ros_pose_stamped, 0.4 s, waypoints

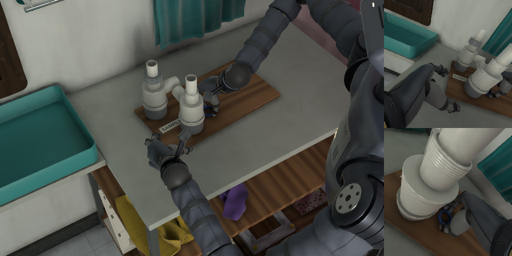R 496 -310 27, 0 0 -100, 85 -52 0, 36, tips 15 17 124, 24 68 125, 6 69 125, -10 40 63, -22 39 57. L 548 -107 68, -16 -80 -57, -98 20 0, 86, tips 15 4 124, 24 -97 125, 6 -97 125, -10 -40 66, -22 -39 60. Base. Camera 245 790 1165, 18 -65 -74, -97 -25 -1
right_pose: {position: {x: 0.4956, y: -0.3096, z: 0.0267}, orientation: {x: -0.872, y: -0.489, z: -0.001, w: 0.000}}
right_gripper: {position: 0.0361}
right_thumb: {thumb_x: 0.0149, thumb_y: 0.0175, thumb_z: 0.1242}
right_index: {index_x: 0.0239, index_y: 0.0681, index_z: 0.1255}
right_middle: {middle_x: 0.0061, middle_y: 0.0690, middle_z: 0.1252}
right_ring: {ring_x: -0.0097, ring_y: 0.0403, ring_z: 0.0628}
right_little: {little_x: -0.0216, little_y: 0.0395, little_z: 0.0569}
left_pose: {position: {x: 0.5482, y: -0.1071, z: 0.0676}, orientation: {x: 0.560, y: -0.688, z: 0.293, w: 0.358}}
left_gripper: {position: 0.0864}
left_thumb: {thumb_x: 0.0152, thumb_y: 0.0040, thumb_z: 0.1242}
left_index: {index_x: 0.0241, index_y: -0.0974, index_z: 0.1253}
left_middle: {middle_x: 0.0058, middle_y: -0.0974, middle_z: 0.1252}
left_ring: {ring_x: -0.0098, ring_y: -0.0404, ring_z: 0.0660}
left_little: {little_x: -0.0216, little_y: -0.0386, little_z: 0.0598}
base: {forward: 0.0000, left: 0.0000, turn_left: 0.000}

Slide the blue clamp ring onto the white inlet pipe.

right_pose: {position: {x: 0.4955, y: -0.3106, z: 0.0284}, orientation: {x: -0.873, y: -0.488, z: -0.002, w: 0.001}}
right_gripper: {position: 0.0211}
right_thumb: {thumb_x: 0.0149, thumb_y: 0.0226, thumb_z: 0.1236}
right_index: {index_x: 0.0237, index_y: 0.0669, index_z: 0.1253}
right_middle: {middle_x: 0.0060, middle_y: 0.0687, middle_z: 0.1253}
right_ring: {ring_x: -0.0098, ring_y: 0.0401, ring_z: 0.0625}
right_little: {little_x: -0.0214, little_y: 0.0394, little_z: 0.0564}
left_pose: {position: {x: 0.5479, y: -0.1068, z: 0.0682}, orientation: {x: 0.560, y: -0.688, z: 0.293, w: 0.358}}
left_gripper: {position: 0.0870}
left_thumb: {thumb_x: 0.0151, thumb_y: 0.0047, thumb_z: 0.1243}
left_index: {index_x: 0.0232, index_y: -0.0975, index_z: 0.1253}
left_middle: {middle_x: 0.0058, middle_y: -0.0972, middle_z: 0.1252}
left_ring: {ring_x: -0.0098, ring_y: -0.0406, ring_z: 0.0659}
left_little: {little_x: -0.0215, little_y: -0.0389, little_z: 0.0603}
base: {forward: 0.0002, left: 0.0000, turn_left: 0.000}
